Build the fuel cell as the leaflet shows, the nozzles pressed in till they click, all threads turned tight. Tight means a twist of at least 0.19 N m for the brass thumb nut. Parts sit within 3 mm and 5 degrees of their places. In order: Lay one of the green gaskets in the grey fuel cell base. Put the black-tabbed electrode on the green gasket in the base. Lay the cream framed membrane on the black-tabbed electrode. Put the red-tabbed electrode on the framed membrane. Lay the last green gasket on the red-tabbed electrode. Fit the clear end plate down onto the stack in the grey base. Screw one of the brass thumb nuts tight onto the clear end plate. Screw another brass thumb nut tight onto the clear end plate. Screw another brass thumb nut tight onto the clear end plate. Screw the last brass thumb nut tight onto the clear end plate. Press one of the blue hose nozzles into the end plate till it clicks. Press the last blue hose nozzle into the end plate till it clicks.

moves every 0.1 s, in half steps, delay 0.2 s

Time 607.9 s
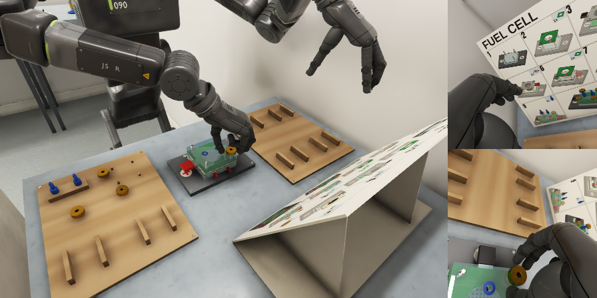C540 R505595367500600500597500522028t515526625i524568626m506569626r490540565l478539559e407526359 L558552373500600500420500560096t515512623i521394624m504394625r487393622l472395602e537544456

R497500501500408500500
R498500503500408500500
R498498503498438499500
R498496503
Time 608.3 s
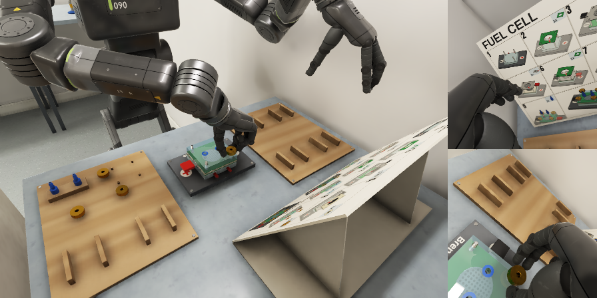C540 R505596367500600500571500571028t515526625i524568626m506569626r490540566l478539559e416539366 L558551373500600500420500560096t515512623i521394624m504394625r487393622l472395602e537544456

hold
hold
hold
hold
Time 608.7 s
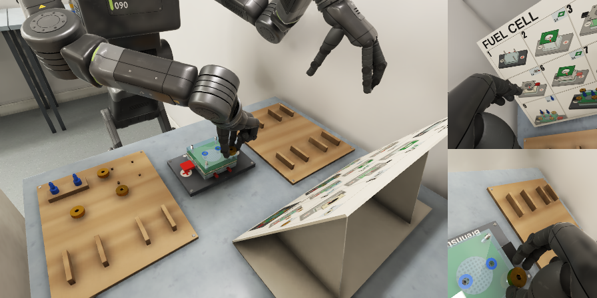C540 R505595368500600500549500587028t515526625i524568626m506569626r490540566l478539559e424538371 L559552373500600500420500560096t515512623i521394624m504394625r487393622l472395602e537544456

R497498501500502500500t500504500i500496500m500496500
R497498501500504500500t500506500i500494500m500494500
R497498501500510500500t500506500i500494500m500494500
R497498501500522500500t500501500i500494500m500494500
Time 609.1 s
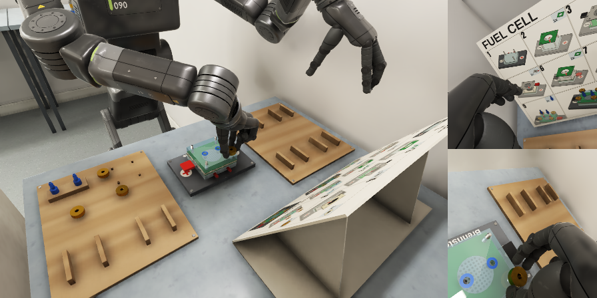C540 R505596367500600500550500587024t515527625i524565626m506567626r490540566l478539559e424538370 L559552373500600500420500560096t515512623i521394624m504394625r487393622l472395602e537544456

R497498501500552500500t500503499i499498499m500498499
R496498499500582500500t501509498i499496499m500496498r500500499
R496498499500592500500t502517496i498494498m499494497r500500497l501500497e418496461
R496496499501588498500t502520494i498491497m499491496
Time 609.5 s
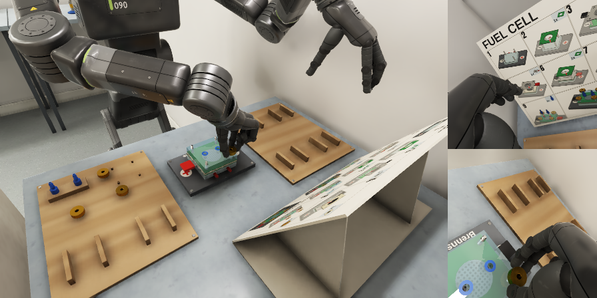C540 R505596367499600500570501572019t515528625i524561626m507563626r490540566l478539559e414540365 L559552373500600500420500560096t515512623i521394624m504394625r487393622l472395602e537544456

R497498501501584498500t502518494i498490496m499490495r500500497
R497498501501582498500r500500497l501501498e470490487
R497496501500580500500m500490496l501501498
R497496501500580500500r500500497l500500498
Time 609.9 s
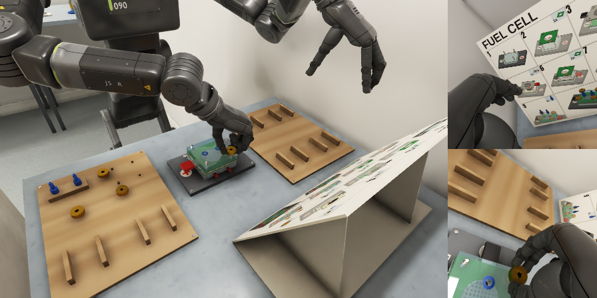C540 R505596367500600500596500527017t515531625i524562626m506564626r490540563l479539556e405537361 L558552373500600500420500560096t515512623i521394624m504394625r487393622l472395602e537544456

R497496501500586500500l500500498
R497496501500594500500t502516495i498489497r500501497l500500498
R497496501500602500500
R498498499500610500500r500501498l500501498
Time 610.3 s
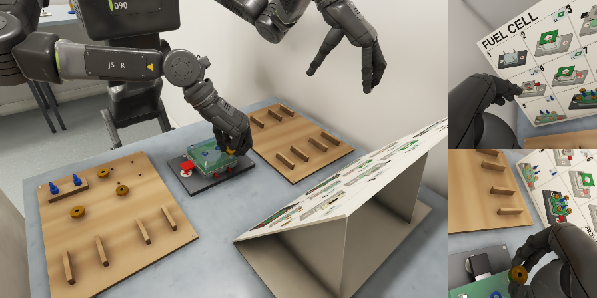C540 R505596368500600500596500472016t515532624i524562625m506564626r490540560l479540554e404537361 L559552373500600500420500560096t515512623i521394624m504394625r487393622l472395602e537544456

R498498499500616500500e579522544
R496498499500618500500
R496498499502618501500r499501499l500501499
R494498501501618503500e597496568
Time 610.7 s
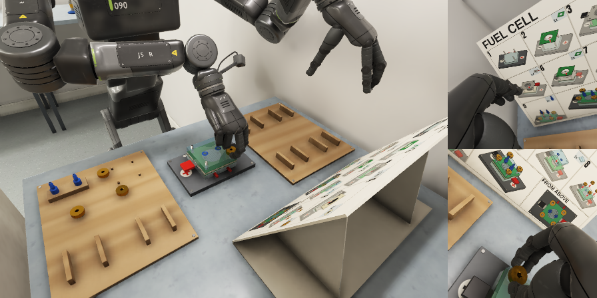C540 R505596368501600500552500414017t515531624i524562626m506563626r490541557l479541552e415543367 L559552373500600500420500560096t515512623i521394624m504394625r487393622l472395602e537544456

R494500501501618503500e599464564
R494498501501612503500e593448565
R494498501499598502500
R493498503499558502500e546480546
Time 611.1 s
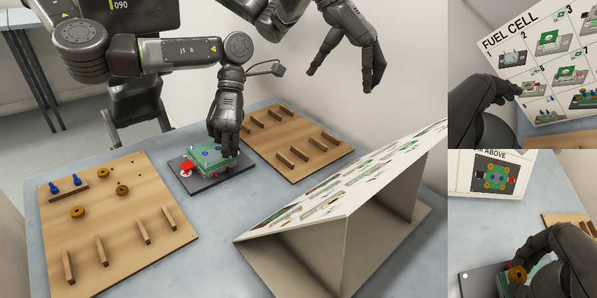C540 R505596367501600500474501404017t515531625i524562626m506563625r490542556l478542551e433542379 L559552373500600500420500560096t515512623i521394624m504394625r487393622l472395602e537544456

R493498503500522500500
hold
Rt500518494m500493497r500501499
Rt500516495i498491497
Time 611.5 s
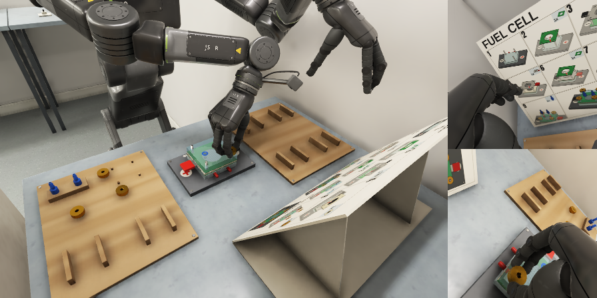C540 R505596367500600499434500425017t516530625i524562626m506562625r490542556l478542551e443537388 L559552373499600500420500560096t515512623i521394624m504394625r487393622l472395602e537544456

R494498501502490501500t500508498i499496499m500497499r500501500
R494498501500480500500t500499500i500501500m499500500r500499501
R496498502501450498500m500501500
R497498501501412498500t499499500i500501500m500502500
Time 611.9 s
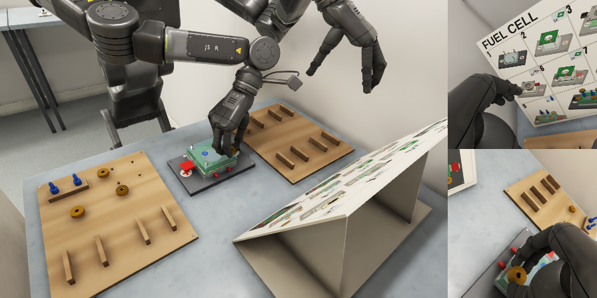C540 R505596367500600500434500425017t516530625i524562626m506562625r490543556l478542551e443537388 L559552373500600500420500560096t515512623i521394624m504394625r487393622l472395602e537544456

R496496499500388500500t499498500i500502500m500503500e423486421
R497496501500382500500t499496500i500503500m500504500
R497498501500382500500t499496499i499505499r500498503l500499503e414474430
R498498503501382498500t499499500i499503500r500499506
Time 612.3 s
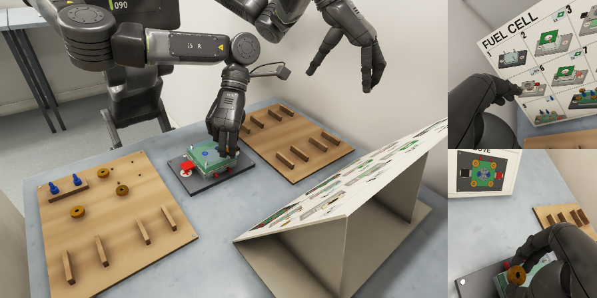C540 R505595367500600500480500402022t517527625i524565626m506564626r490542556l478542551e433536376 L558551373500600500420500560096t515512623i521394624m504394625r487393622l472395602e537544456

R496498502501382498500i500501500m501501500l501498506e415476447
R497496501501382498500t499501500r500500503l500499503
R497496501499390497500r500500502e435474468
R497496501501404498500r500500502l500500502e458466479
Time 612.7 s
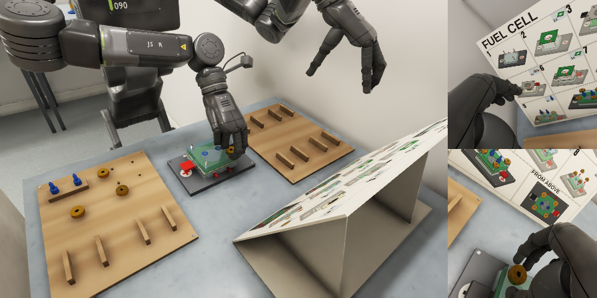C540 R505596368499600500557500418028t516525625i524569626m506568626r490540562l478540554e416532364 L559552373500600500420500560096t515512623i521394624m504394625r487393622l472395602e537544456

R499496502501414498500r500500502
R501496498501424498500r500500502
R500498500501430498500r500500502l501500501
R499496497499434497500l501500501
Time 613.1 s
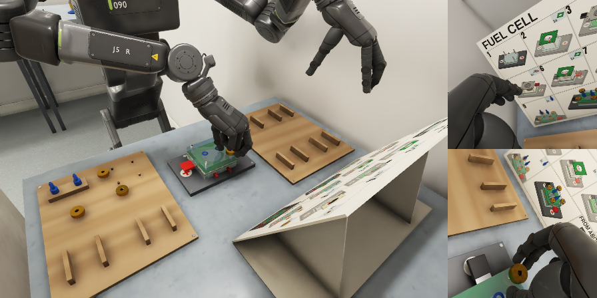C540 R504596368499600500597501474028t515525624i524568626m507568626r490540564l478540558e406526359 L558551373500600500420500560096t515512623i521394624m504394625r487393622l472395602e537544456

R498496499499432497500
R497496501500430500500l500499501e517550514
R499498502500426500500
R499498502501420498500e550558534
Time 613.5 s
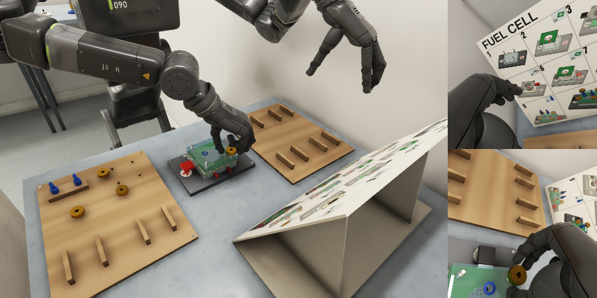C540 R505596367500600500598500521028t515525624i524568626m507568626r490540566l479540559e406528360 L558552373500600500420500560096t515512623i521394624m504394625r487393622l472395602e537544456

R499498502499410497500
R498500503498406499500
R498498503498432499500
R498496503500470500500
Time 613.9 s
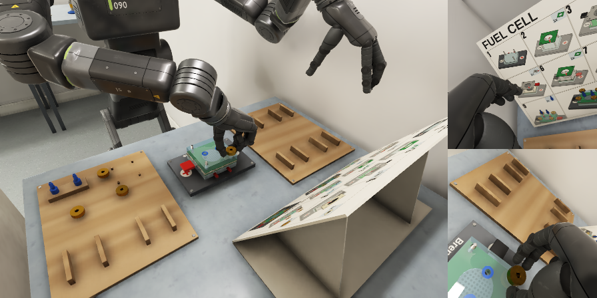C540 R505596367500600500573500569028t515525624i524568626m507568626r490540566l478539560e415538365 L558552373500600500420500560096t515512623i521394624m504394625r487393622l472395602e537544456

hold
hold
R496498499
hold
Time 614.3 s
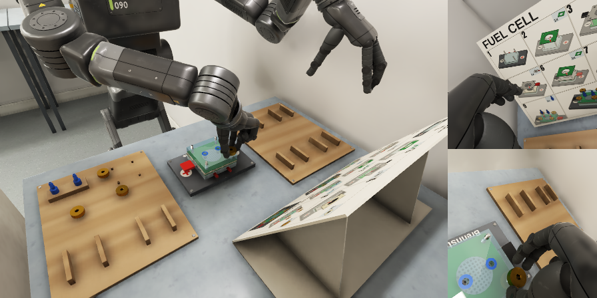C540 R505595368500600501549499587028t515525624i524568626m507568626r490540566l478539560e424537371 L559552373500600500420500560096t515512623i521394624m504394625r487393622l472395602e537544456

Rt500503500i500496500m500497500
Rt500505500i500493500m500494500
R496498502500504500500t500505500i500493500
R496498502500510500500t500502500i499493500m500494500
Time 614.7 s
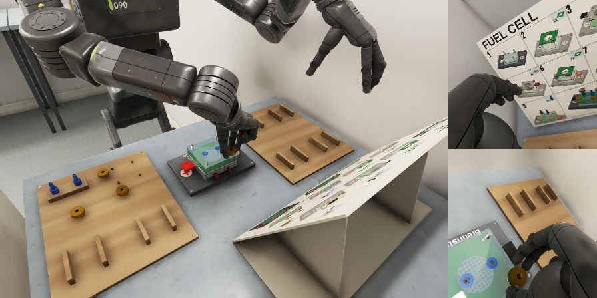C540 R505595367500600500549500587027t515526624i524567626m507567626r490540566l478539560e424537371 L558552373500600500420500560096t515512623i521394624m504394625r487393622l472395602e537544456

R497498501500520500500t500500499i499493499m500499499
R496498499500548500500t501507498i499496498m499496498r500500499
R496498499500578500500t502515496i499495497m499494497r500500497l501501498
R494498498500590500500t503520495i498492497m499492497
